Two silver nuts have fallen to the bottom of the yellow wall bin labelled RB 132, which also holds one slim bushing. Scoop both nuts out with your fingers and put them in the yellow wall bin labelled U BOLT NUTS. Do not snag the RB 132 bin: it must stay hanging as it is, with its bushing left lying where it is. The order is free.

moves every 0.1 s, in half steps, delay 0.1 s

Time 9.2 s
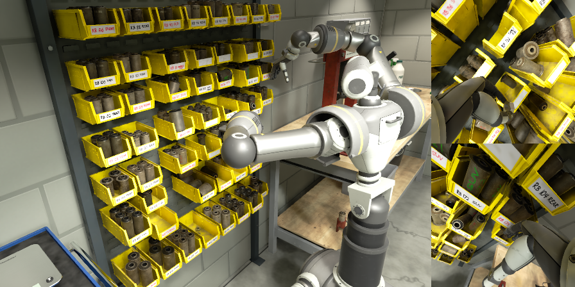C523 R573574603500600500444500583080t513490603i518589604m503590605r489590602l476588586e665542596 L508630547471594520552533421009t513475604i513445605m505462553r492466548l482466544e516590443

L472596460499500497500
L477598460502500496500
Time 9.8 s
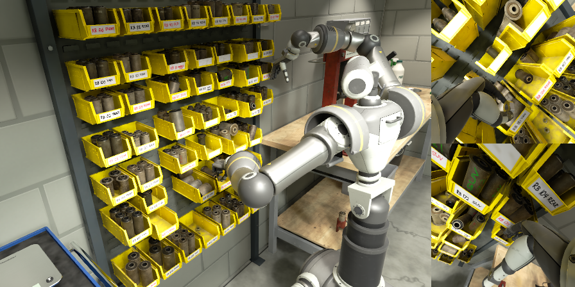C523 R573574604500600500444500583080t513490603i518589604m503590605r489590602l476588586e665542596 L501663534473594523552534422009t513475604i513445605m505462553r492466548l482466544e526612429

L497606483503498504500e528566493
L494606488500498504500
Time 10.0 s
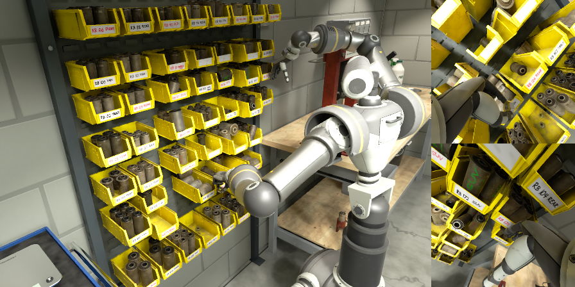C523 R573574604500600500444500583080t513490603i518589604m503590605r489590602l476588586e665542596 L501675532472593525553536423009t513475604i513445605m505462553r492466548l482466544e530618427

L494606490496496505500
L492606494494494504500
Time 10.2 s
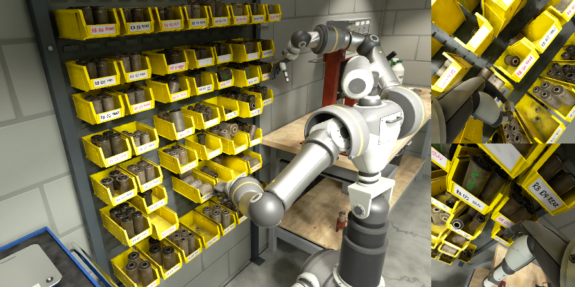C523 R573574604500600500444500583080t513490603i518589604m503590605r489590602l476588586e665542596 L500687530470593524553537423009t513475604i513445605m505462553r492466548l482466544e533627427

L490606497494494504500
L489606499493496505500e539576530
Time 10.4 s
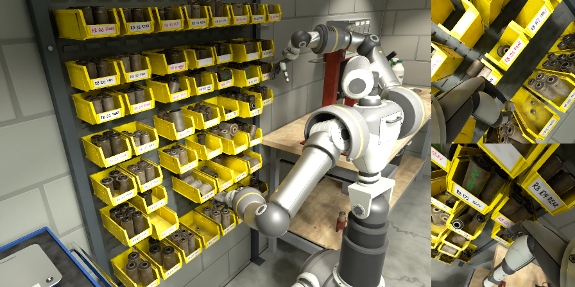C523 R573574604500600500444500583080t513490603i518589604m503590605r489590602l476588586e665542596 L499698530468593521554535424009t513475604i513445605m505462553r492466548l482466544e538637429

L487604500491496505500
L483600503491494505500
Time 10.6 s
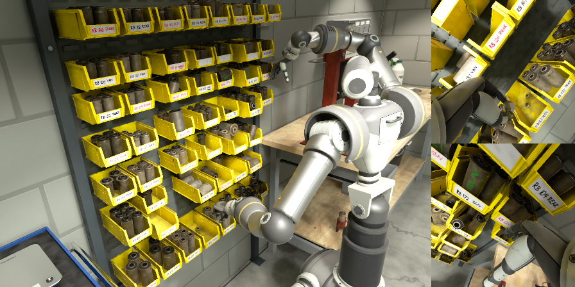C523 R573574604500600500444500583080t513490603i518589604m503590605r489590602l476588586e665542596 L498710530466592517554534423009t513475604i513445605m505462553r492466548l482466544e542646432

L477594511490494506500
L470586521489494508500
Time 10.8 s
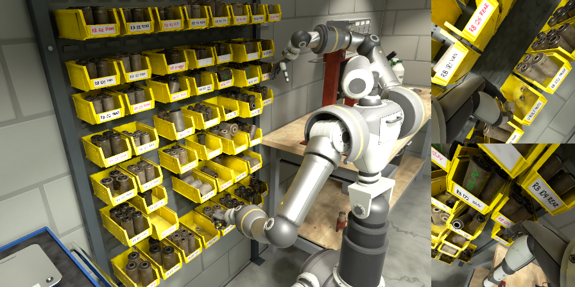C523 R573574604500600500444500583080t513490603i518589604m503590605r489590602l476588586e665542596 L496721530464592513556532423009t513475604i513445605m505462553r492466548l482466544e546653437

L459566536489492510500
L450546545488492512500
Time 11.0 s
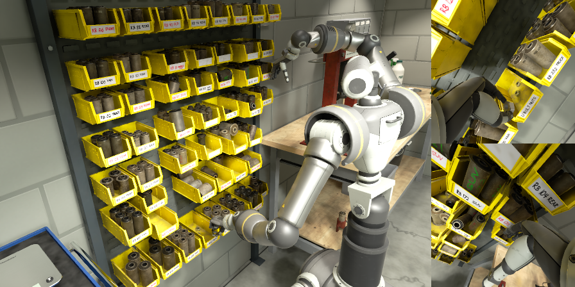C523 R573574604500600500444500583080t513490603i518589604m503590605r489590602l476588586e665542596 L492731533461592509556531423009t513475604i513445605m505462553r492466548l482466544e549660444

L449534547487496509500
L453532542488496503500
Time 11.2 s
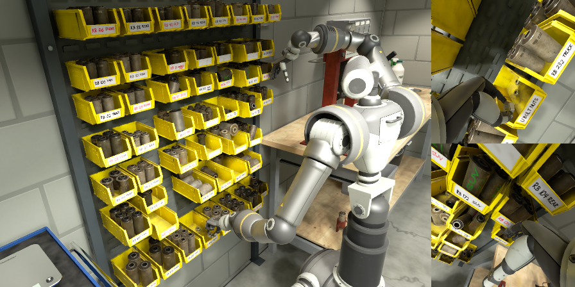C523 R573574604500600500444500583080t513490603i518589604m503590605r489590602l476588586e665542596 L486735538457590503557530423009t513475604i513445605m505462553r492466548l482466544e550665454

L465534532487498498500
L476534522489500495500
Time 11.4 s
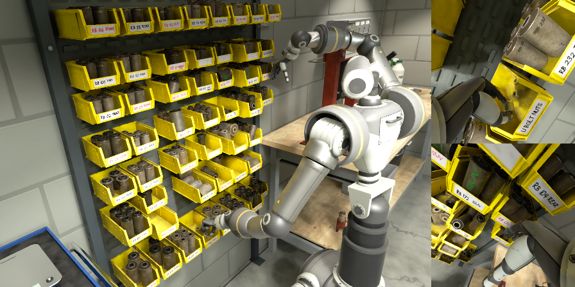C523 R573574604500600500444500583080t513490603i518589604m503590605r489590602l476588586e665542596 L481739542456590498558526423009t513475604i513445605m505462553r492466548l482466544e548667463

L485530513490500493500
L492526507492500494500
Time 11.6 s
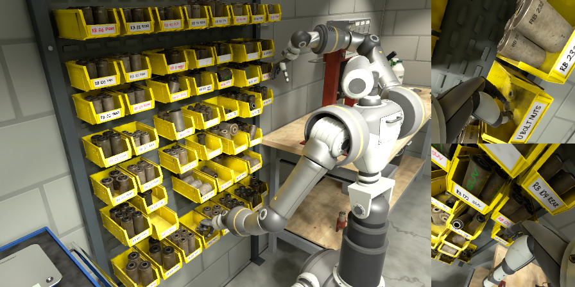C523 R573574604500600500444500583080t513490603i518589604m503590605r489590602l476588586e665542596 L479742544458591495558522422009t513475604i513445605m505462553r492466548l482466544e546667470

L497522505494500495500
L499516502495500496500
